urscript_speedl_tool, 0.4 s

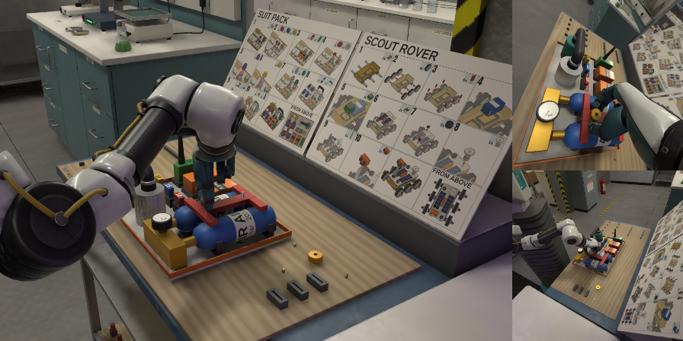R -89 456 875, 1 100 -1, -18 1 98, 30, tips 15 24 124, 24 69 125, 6 69 125, -10 40 66, -21 39 59. Base. Camera 535, 0 42 91, 100 0 0

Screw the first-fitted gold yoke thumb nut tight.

speedl(in_tool([0.000, 0.002, 0.001, -0.01, 0.00, -1.83]), a=5)
rq_move(175)
set_thumb([0.000, 0.000, 0.000])
set_index([0.000, 0.000, 0.000])
set_middle([0.000, 0.000, 0.000])
set_ring([0.000, 0.000, 0.000])
set_little([0.000, 0.000, 0.000])
set_base([0.000, 0.000, 0.000])
